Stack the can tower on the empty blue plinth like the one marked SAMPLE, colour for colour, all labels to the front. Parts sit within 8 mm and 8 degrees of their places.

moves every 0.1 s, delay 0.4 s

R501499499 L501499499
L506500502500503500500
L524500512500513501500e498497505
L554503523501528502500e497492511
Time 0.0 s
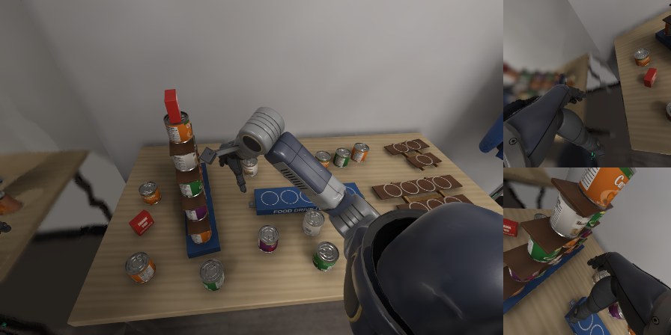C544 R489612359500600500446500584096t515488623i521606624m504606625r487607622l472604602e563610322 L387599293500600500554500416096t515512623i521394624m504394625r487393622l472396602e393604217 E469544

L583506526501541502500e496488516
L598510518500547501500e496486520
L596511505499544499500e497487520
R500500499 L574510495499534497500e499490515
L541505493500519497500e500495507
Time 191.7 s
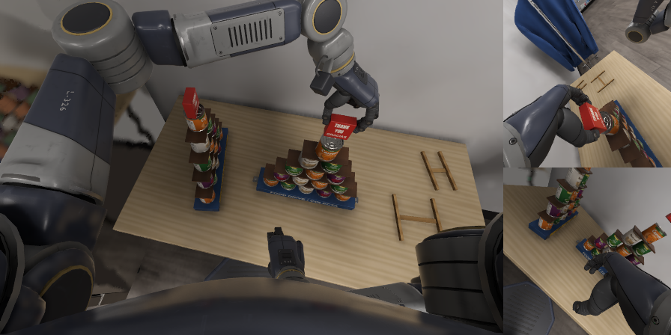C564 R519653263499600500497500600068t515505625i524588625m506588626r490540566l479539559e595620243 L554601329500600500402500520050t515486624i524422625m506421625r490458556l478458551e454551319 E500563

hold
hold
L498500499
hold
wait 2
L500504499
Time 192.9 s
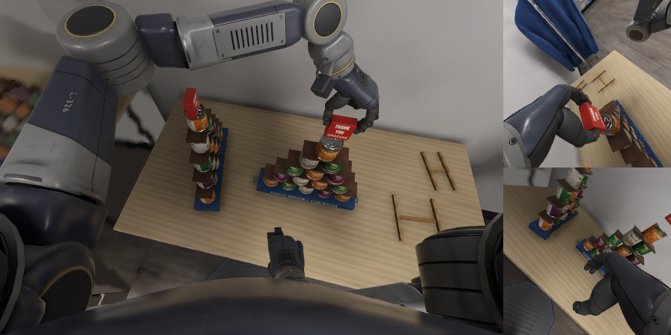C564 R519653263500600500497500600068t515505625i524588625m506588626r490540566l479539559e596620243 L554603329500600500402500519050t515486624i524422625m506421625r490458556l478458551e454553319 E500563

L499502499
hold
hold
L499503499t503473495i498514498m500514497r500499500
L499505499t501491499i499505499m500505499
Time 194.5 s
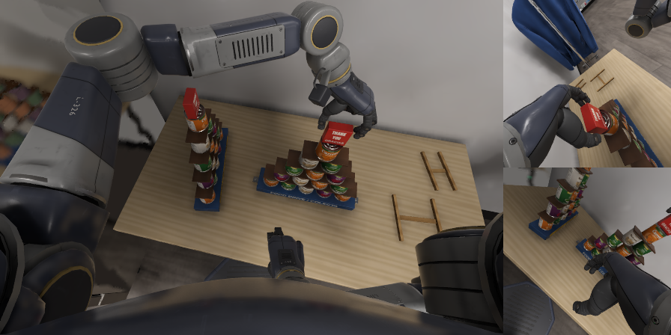C564 R519653263500600500497500600068t515505625i524588625m506588626r490540566l479539559e596621243 L554604329500600500402500519070t515496625i524411625m506412625r490459559l478459554e454552319 E500563

L499469478r500500502
L499477482r500500502l501500501
L500484487
L499492493l501501501e500491498
Le500495499
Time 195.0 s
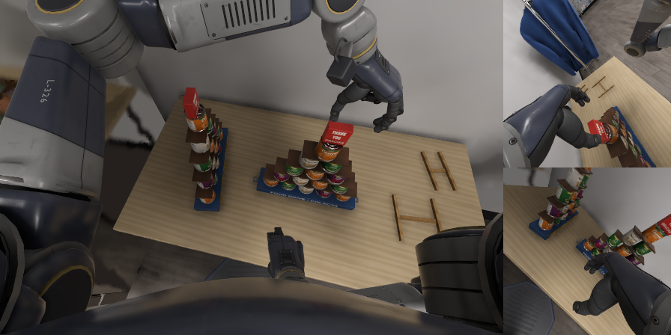C564 R519653263500600500497500600068t515505625i524588625m506588626r490540566l479539559e596620244 L555585319500600501402500519069t515495624i524411625m506412625r490460565l478460558e453541318 E500563

hold
hold
hold
hold
hold
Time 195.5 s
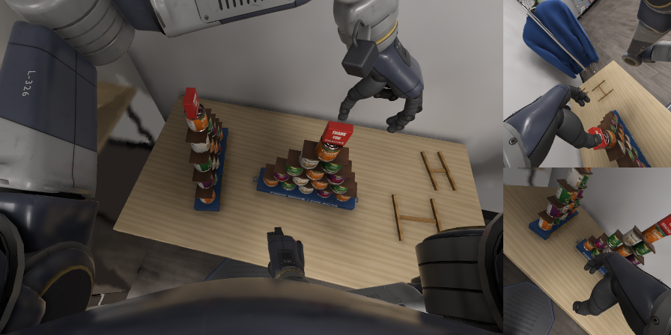C564 R519653264500600500497500600068t515505625i524588625m506588626r490540566l479539559e596620243 L555579314500600500402500519069t515495624i524411625m506412625r490460566l479461559e453537317 E500563

hold
hold
hold
hold
hold
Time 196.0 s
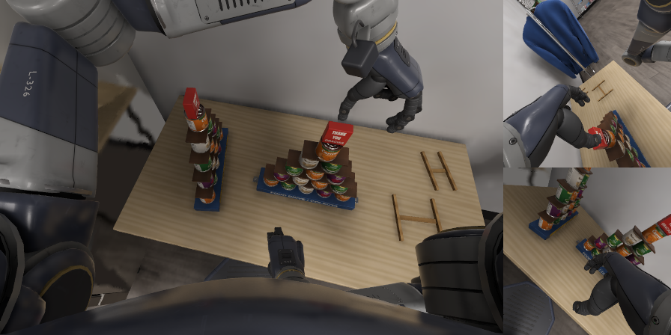C564 R519653263500600500497500600068t515505625i524588625m506588626r490540566l479539559e596620243 L555579314500600500402500519069t515495624i524411625m506412625r490460566l479461559e453538317 E500563

hold
hold
hold
hold
hold
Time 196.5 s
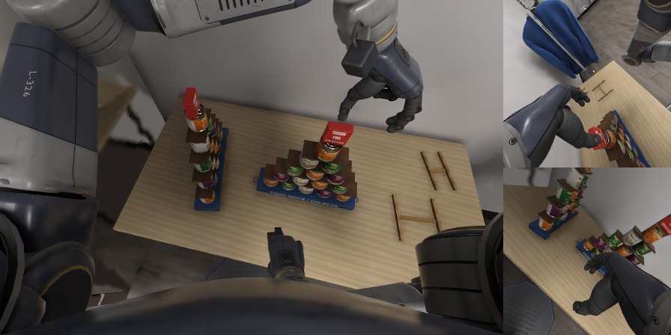C564 R519653263500600500497500600068t515505625i524588625m506588626r490540566l479539559e596620243 L555579314500600500402500519069t515495624i524411625m506412625r490460566l479461559e453538317 E500563

done
